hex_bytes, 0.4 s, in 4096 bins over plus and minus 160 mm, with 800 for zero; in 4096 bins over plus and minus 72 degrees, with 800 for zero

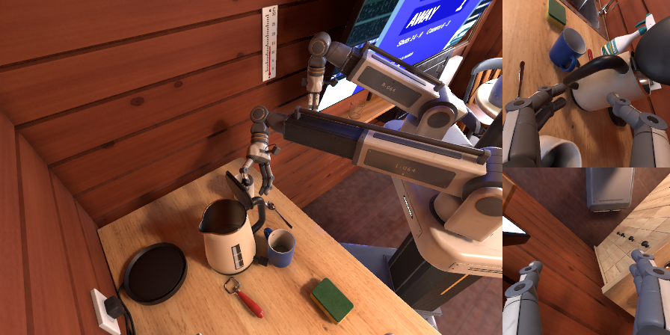R 217 524 877, 0 100 0, -14 0 -99, 126, tips 0 -75 146, 12 74 147, -12 74 147. L -9 591 524, -11 53 -84, -68 -65 -33, 60, tips 0 39 146, 12 -38 146, -12 -38 146. Camera 739, -3 69 72, 100 4 0

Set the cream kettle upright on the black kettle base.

8048017EA80080080000080080080080080080080080080081080C7F7800800800856800800800800800800800800800
